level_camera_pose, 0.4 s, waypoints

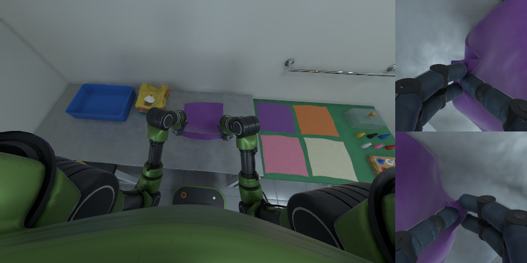R 138 651 325, 0 100 7, 53 6 -84, 0, tips 0 -11 146, 12 6 147, -12 6 146. L -89 637 343, 0 100 7, 67 -5 74, 0, tips 0 9 145, 12 -3 146, -12 -4 147. Base. Head 5 62. Camera 784, 0 88 47, 100 0 0
R535663331500600507553506416000t500500500i500500500m500500500 L478659336500600507567495574000t500500500i500500500m500500500 B500500500 E500500

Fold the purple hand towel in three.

R534665325500600507555506417000t500518492i500487494m500488495 L477662329500600507568495573000t500483492i500512494m500513494
